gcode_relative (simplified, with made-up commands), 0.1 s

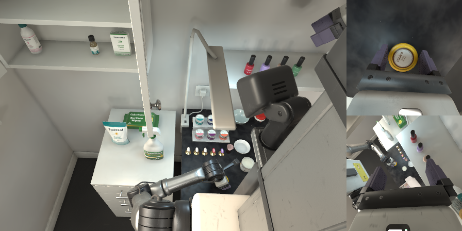R 558 -235 684, 17 62 -76, 91 -40 -12, 94. L 328 -42 34, 14 -45 -88, -95 -30 0, 71. Camera -86 199 1059, 61 2 -79, 4 -100 1

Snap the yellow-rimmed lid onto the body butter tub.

T2 G91 G1 X7.7 Y-9.1 Z13.2 A0.0 B0.0 C0.0 S60.6
